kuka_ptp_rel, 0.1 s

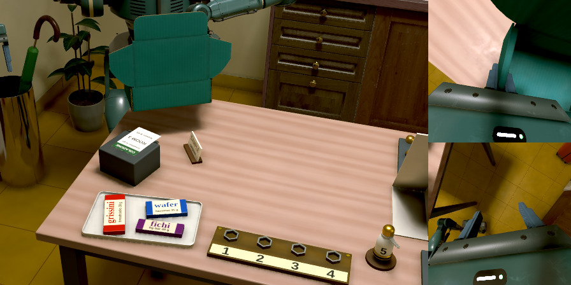R joints 133 82 -116 89 -81 89 -7, 450 -502 180, 30 9 -95, 25 -97 -1, 80. L joints 106 29 -100 105 -103 80 82, 513 85 117, 44 3 -90, 7 -100 0, 9. Torso joints 278. Base. Camera 2031 -252 977, -80 20 -56, 21 98 4

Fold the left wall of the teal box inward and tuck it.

R: PTP_REL {A1 0.03, A2 0.05, A3 0.02, A4 0.04, A5 -0.02, A6 0.03, A7 0.00}
L: PTP_REL {A1 0.02, A2 0.00, A3 0.01, A4 0.05, A5 0.00, A6 0.03, A7 0.04}
L: GRIP(0.0)
SET_base({forward -1.4, left -9.6, turn_left 0.42})
